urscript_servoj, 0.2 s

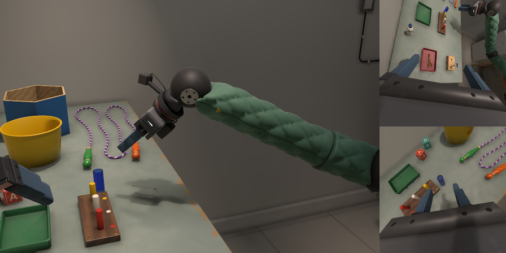R joints 50 39 -32 91 -137 71 17, 998 -348 140, 72 14 -68, 19 -98 -1, 50. L joints 59 42 -34 105 -87 82 7, 807 172 291, 22 -72 -66, -75 -56 36, 110. Torso joints 584. Camera 471 396 518, 41 -84 -35, -90 -44 -1
servoj([0.8776, 0.6783, -0.5529, 1.5961, -2.3858, 1.2450, 0.2913]) # right
rq_move(140) # right
servoj([1.0310, 0.7327, -0.5940, 1.8354, -1.5207, 1.4305, 0.1166]) # left
rq_move(0) # left
set_torso([0.584])

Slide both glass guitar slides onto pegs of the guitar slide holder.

servoj([0.8712, 0.6667, -0.5642, 1.5734, -2.4064, 1.2167, 0.2831]) # right
servoj([1.0306, 0.7333, -0.5934, 1.8363, -1.5203, 1.4301, 0.1169]) # left
